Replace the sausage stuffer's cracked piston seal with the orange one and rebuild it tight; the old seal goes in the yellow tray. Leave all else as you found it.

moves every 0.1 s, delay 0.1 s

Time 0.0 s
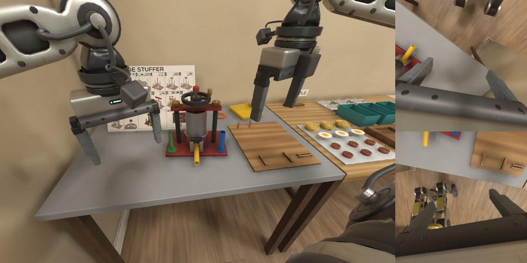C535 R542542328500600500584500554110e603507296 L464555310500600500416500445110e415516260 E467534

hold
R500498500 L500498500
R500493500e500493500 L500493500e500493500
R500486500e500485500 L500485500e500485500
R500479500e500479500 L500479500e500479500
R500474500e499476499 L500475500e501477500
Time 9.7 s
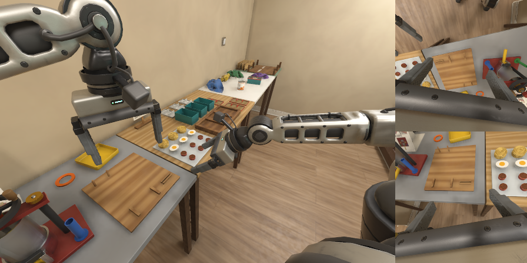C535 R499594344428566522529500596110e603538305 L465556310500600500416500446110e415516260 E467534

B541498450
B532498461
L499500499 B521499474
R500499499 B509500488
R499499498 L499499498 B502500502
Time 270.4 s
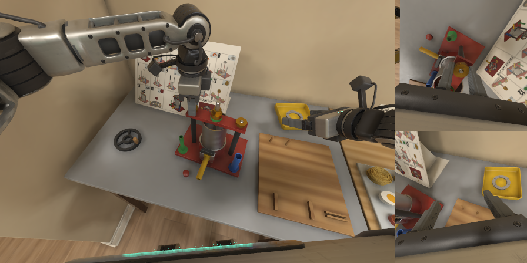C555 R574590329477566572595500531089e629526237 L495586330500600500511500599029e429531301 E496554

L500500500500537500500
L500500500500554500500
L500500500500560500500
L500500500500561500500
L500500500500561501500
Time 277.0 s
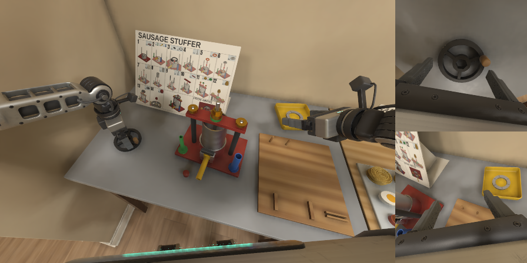C555 R574590329477566572595500531089e629526238 L429627333500600500554500416110e391546277 E496554

L500513501
L500506500
L500502500500500500460
L500500500500500500460
L500500500500500500460
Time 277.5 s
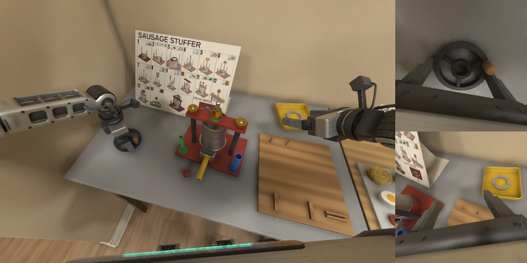C555 R574590329477566572595500531089e629526238 L429632333500600500554500416101e393548278 E496554

L500500500500500500490
L500499500500500500490
L500495500500500500490
L500488500
L501475500
L503463499
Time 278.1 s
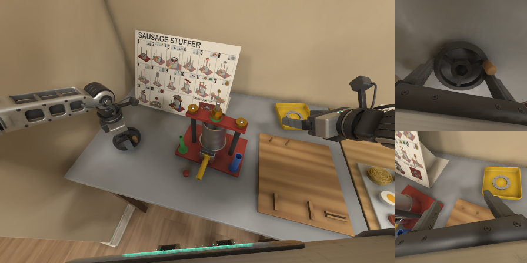C555 R574590329477566572595500531089e629526237 L429629333500600500554500416101e392547278 E496554

L509452499
L516445498
L526445497500499500500
L535449496
L543456495
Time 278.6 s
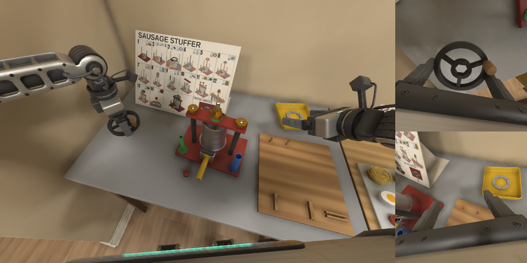C555 R574590329477566572595500531089e629526238 L438602332500600501555501416101e390537278 E496554

L549462494499499500500
L553466493e528485524
L554468493500499500500e531483524
L554469493
L554469493500499499500
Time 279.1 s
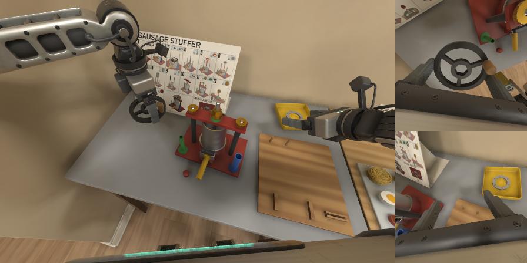C555 R574590329477566572595500531089e629526238 L468581329499600500556501417101e406527292 E496554

L555468494
L555469494500499500500
L555470493500499500500
L554473493
L551482493500499499500
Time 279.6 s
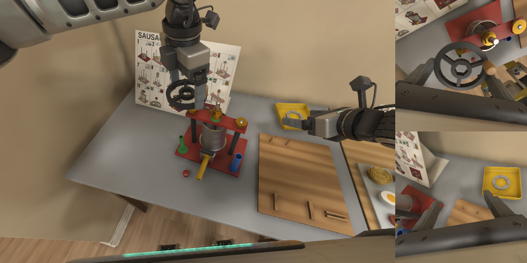C555 R574590329477566572595500531089e629526237 L495566326500600500557500418101e425520300 E496554

L545494494
L531509496
L518522498
L507526500
L502524500
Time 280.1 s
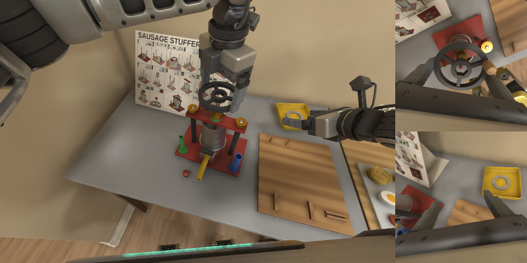C555 R574590329477566572595500531089e629526238 L512569323500600500558500419101e443519302 E496554

L500520500
L499515500
L499508500
L500503500
hold
